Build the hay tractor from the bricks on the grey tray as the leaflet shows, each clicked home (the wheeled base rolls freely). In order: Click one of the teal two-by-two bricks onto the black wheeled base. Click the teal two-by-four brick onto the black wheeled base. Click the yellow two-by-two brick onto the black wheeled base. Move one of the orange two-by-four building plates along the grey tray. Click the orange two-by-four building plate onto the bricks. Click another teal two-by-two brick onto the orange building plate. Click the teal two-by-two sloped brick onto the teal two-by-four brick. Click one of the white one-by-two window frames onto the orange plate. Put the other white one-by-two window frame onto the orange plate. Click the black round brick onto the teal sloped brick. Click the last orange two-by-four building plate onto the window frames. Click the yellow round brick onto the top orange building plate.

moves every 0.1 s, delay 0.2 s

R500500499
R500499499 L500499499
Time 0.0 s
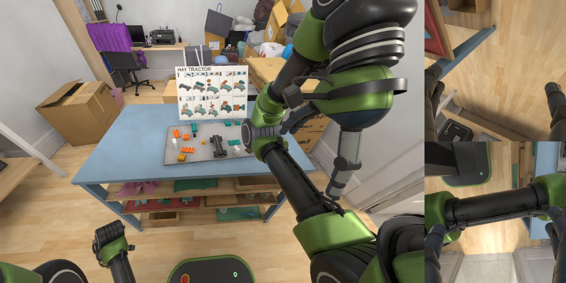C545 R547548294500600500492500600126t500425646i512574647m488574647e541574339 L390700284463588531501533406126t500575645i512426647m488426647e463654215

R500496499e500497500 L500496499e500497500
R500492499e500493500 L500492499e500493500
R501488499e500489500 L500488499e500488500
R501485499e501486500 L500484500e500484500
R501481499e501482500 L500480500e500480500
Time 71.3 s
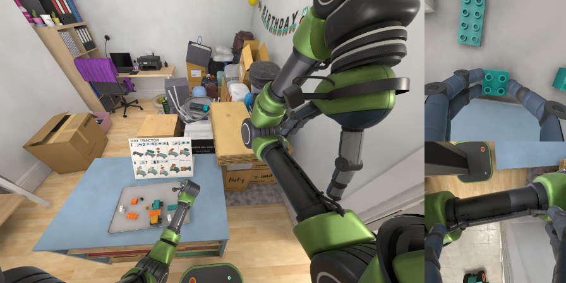C545 R547548294500600500492500600126t500425646i512574647m488574647e541573338 L457718350476597495478500598026t500521645i512479646m488479646e451657253

L459477484499456500500
L458480484499455500500
L458483483499454500500
L458484483499454500500
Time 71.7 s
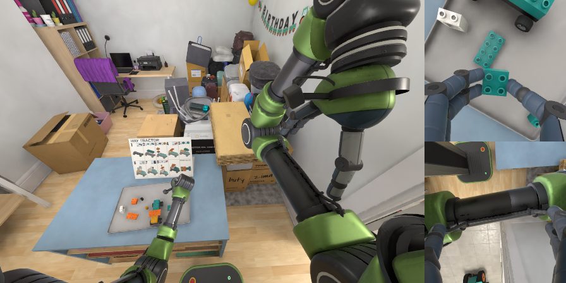C545 R547548294500600500492500600126t500425646i512574647m488574647e541573338 L444709345483597484434501575026t500521645i512479646m488479646e449657256

L458486483499454500500
L457489483499454500500
L458491483499455500500
L463495484499460500500
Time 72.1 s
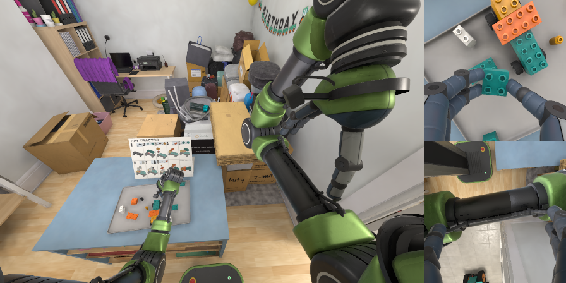C545 R547548294500600500492500600126t500425646i512574647m488574647e541573338 L431704339494597477405502532026t500521645i512479646m488479646e447656260

L469498486499467500500
L477502490499476500500
L484505493499483500500
hold
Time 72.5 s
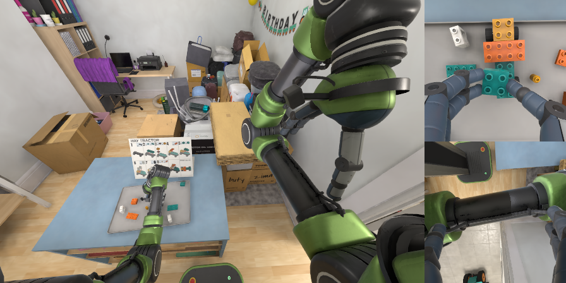C545 R547548294500600500492500600126t500425646i512574647m488574647e541573338 L421703335504597476400503495026t500521645i512479646m488479646e444655263

hold
L499500498500499501500
hold
hold
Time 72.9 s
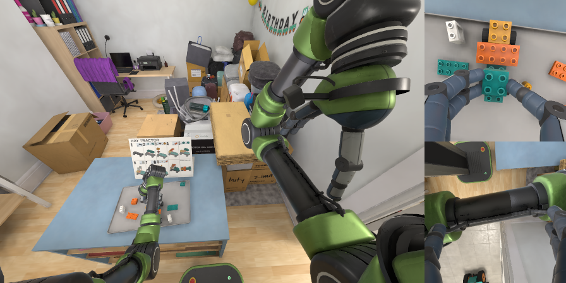C545 R547548294500600500492500600126t500425646i512574647m488574647e541573338 L418705334507597476401503483026t500521645i512479646m488479646e443654265

hold
L501505498
L501509497
L501509496
L501506496
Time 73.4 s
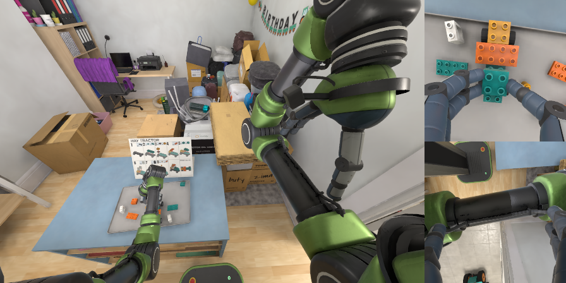C545 R547548294500600500492500600126t500425646i512574647m488574647e541573338 L418706334506597476401502483026t500521645i512479646m488479646e443654264

L501503497501499499500
hold
L500501499
L500501499500500500500
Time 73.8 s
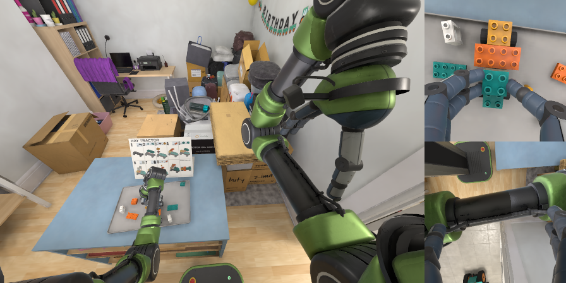C545 R547548294500600500492500600126t500425646i512574647m488574647e541573338 L418708333507597476402503483026t500521645i512479646m488479646e443655263

L500501499
L500501499
L500502499
L500503499
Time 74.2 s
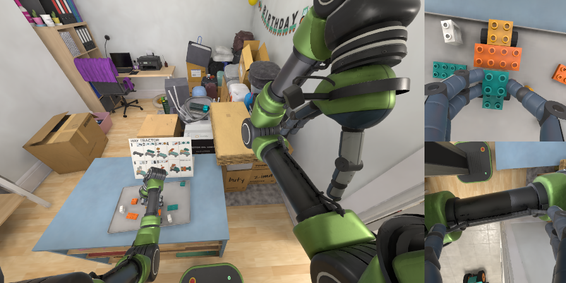C545 R547548294500600500492500600126t500425646i512574647m488574647e541573338 L418708333507597476402503483026t500521645i512479646m488479646e443655263

L500505499
L500506499
L500508499
L500509498
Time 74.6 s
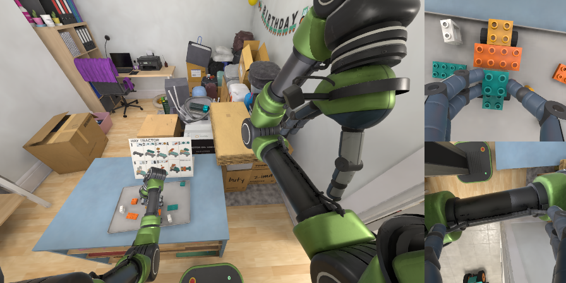C545 R547548294500600500492500600126t500425646i512574647m488574647e541573338 L418709333507597476402503483025t500521644i512478646m488479646e442655264

hold
hold
hold
L500507498
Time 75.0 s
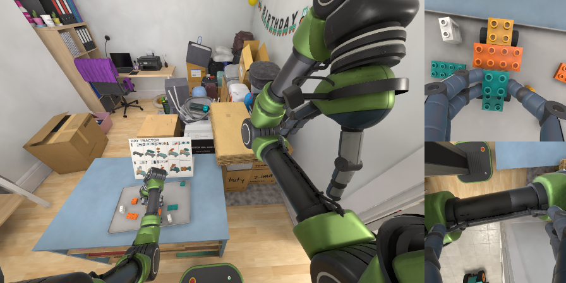C545 R547548294500600500492500600126t500425646i512574647m488574647e541574338 L418710334507597477402503483025t500521644i512478646m488479646e442655264

Lt500481494m500518494
L500505497t500490497i500510497m500509497
L501502497t500500499i500501500m500501500
L500500497t500501500i500499500m500499500
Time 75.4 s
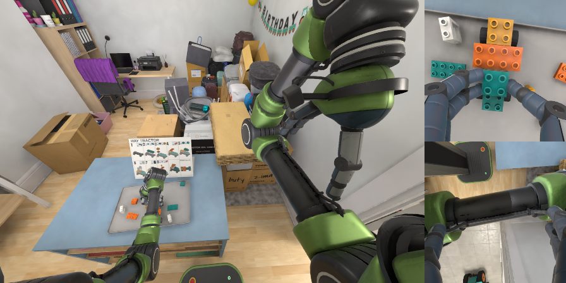C545 R547548294500600500492500600126t500425646i512574647m488574647e541574339 L417710334507597477402503483025t500521644i512479646m488479646e442655265

L500499498t500502500i500497500m500497500
L500497498t500503500i500496500m500497500
L500496498
L502489500m500498500
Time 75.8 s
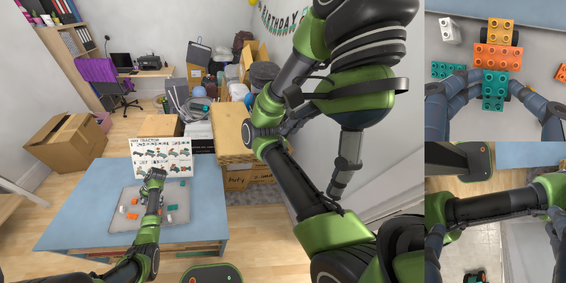C545 R547548294500600500492500600126t500425646i512574647m488574647e541573338 L418710333507597476402503483031t500524644i512476647m488476646e443655263

L505479505500501500500t500501501
L514470518502503501500t500502501i500499500
L527465536504505502500m500499500
L539466551505506502500t500502500i500498500m500498500
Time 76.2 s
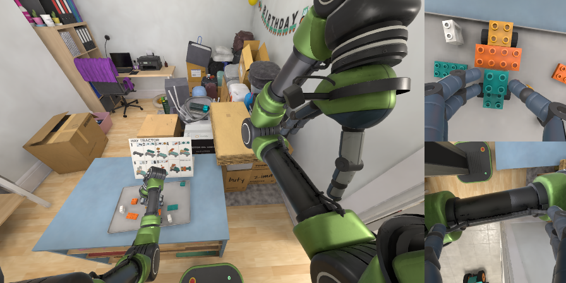C545 R547548294500600500492500600126t500425646i512574647m488574647e541573338 L418707334507597476402503483035t500526644i512474647m488474646e443655264

L547469560504507501500t500502500i500499500
L550474565502507501500
L551478567499508501500
L548483563498507501500
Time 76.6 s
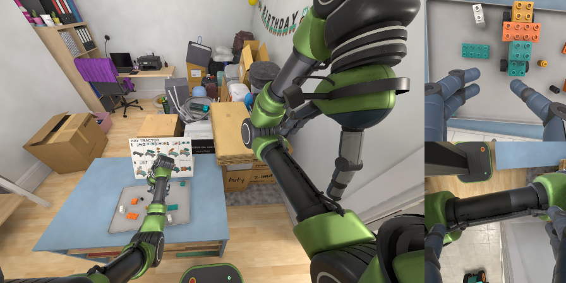C545 R547548294500600500492500600126t500425646i512574647m488574647e541573338 L431695351503598480400501490039t500529645i512472647m488472646e447648280

L542489554499506500500
L532496541501505500500
L522502528
L513504516501502500500
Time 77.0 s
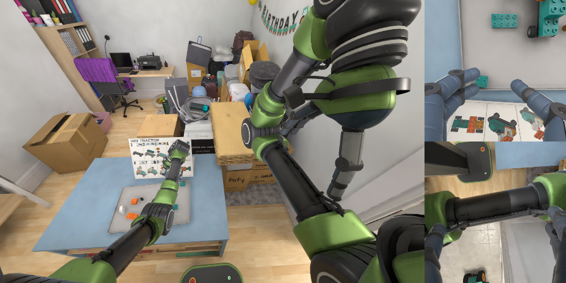C545 R547548294500600500492500600126t500425646i512574647m488574647e541573338 L444690369500598478400500497040t500529645i512472647m488472646e452638295

hold
L502501502
hold
hold
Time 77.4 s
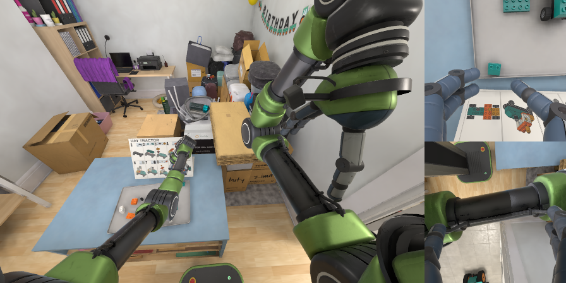C545 R547548293500600500492500600126t500425646i512574647m488574647e541573338 L450691377500598479400500500040t500529645i512472647m488472646e456631303

hold
L500500499
R500504498e501507500 L500504499e500503501
R500512498e501514500 L500511499e500511501
R500521499e501524500 L500520498e500520501
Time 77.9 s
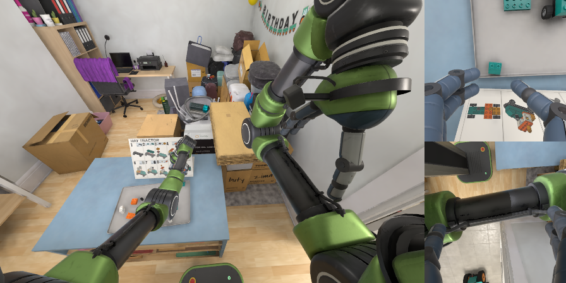C545 R547548294500600500492500600126t500425646i512574647m488574647e541573338 L450692377500598479400500501040t500529645i512472647m488472646e456630303

R500529499e500532500 L500528498e500524502
R500534499e500537499 L500534499e500525502
R500533499e500536499 L500533499e500526502
R500531498e500534499 L500531499e500527502
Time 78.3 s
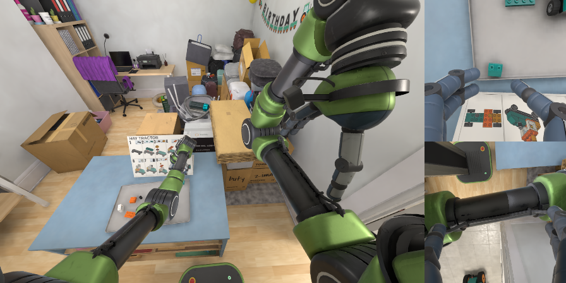C545 R547549294500600500492500600126t500425646i512574647m488574647e541572338 L450692377500598479400500501040t500529645i512472647m488472646e456629303

R500529498e500532500 L500528499e500527502
R499527498e500529500 L500526499e500528501
R499521498e500524500 L500521499e500527501
R499512499
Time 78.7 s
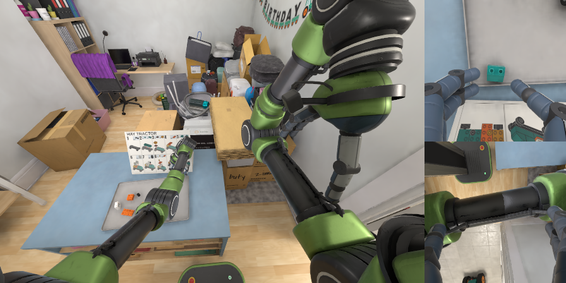C545 R547550294500600500492500600126t500425646i512574647m488574647e541574338 L450693377500598479400500501040t500529645i512472647m488472646e456629303

R500505499
hold
L499500498
hold
